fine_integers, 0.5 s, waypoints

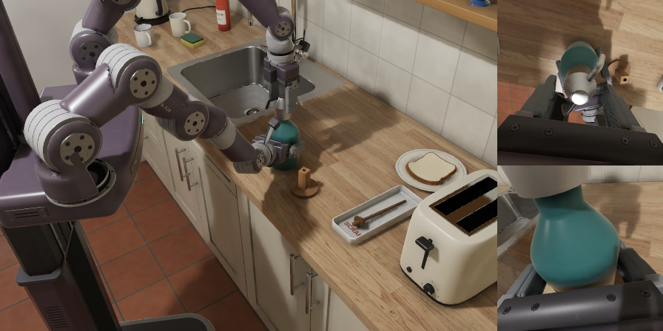R 515 217 71, 54 76 -36, 82 -58 -1, 92. L 509 210 213, 1 0 -100, 45 -90 0, 68. Base. Camera 342 -906 907, 4 78 -63, 99 -11 -6
51468,21734,7101,-19841,-10182,-13576,9209,50924,21013,21287,-30553,-7175,-122,6836,0,0,0

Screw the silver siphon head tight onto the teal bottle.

51401,21719,7177,-19826,-10162,-13572,8255,50915,21025,24887,-26675,-16739,-23,6836,-10,-14,-2
